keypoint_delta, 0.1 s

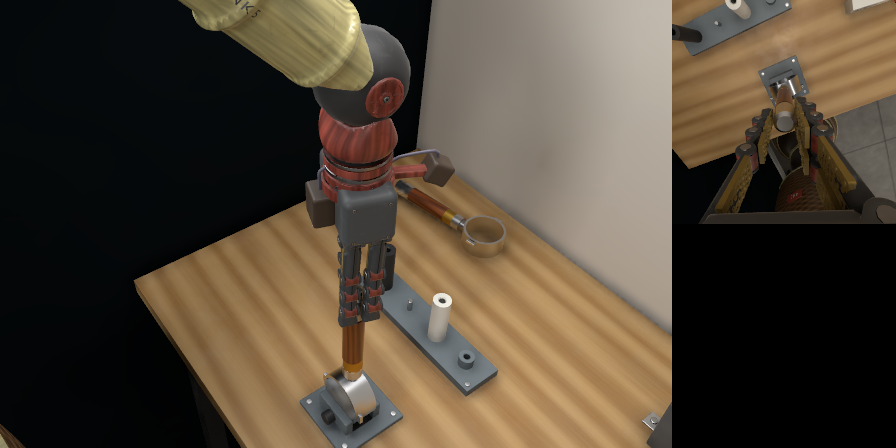R 23 571 489, 0 100 0, 27 0 -96, 24. Base. Camera 805, 0 69 73, 100 0 0

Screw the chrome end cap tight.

R501500501508499489489499509 B500500500
